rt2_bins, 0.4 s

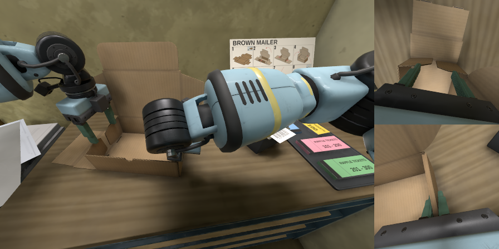R 504 9 38, 52 -9 -85, -15 -99 1, 9. L 542 246 84, 2 0 -100, 98 -21 2, 76. Base. Head -1 40. Camera 235 -2 354, 77 -1 -64, -2 -100 0

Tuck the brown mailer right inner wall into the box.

0 129 128 128 127 127 128 245 128 128 128 128 128 128 78 128 128 128 128 128
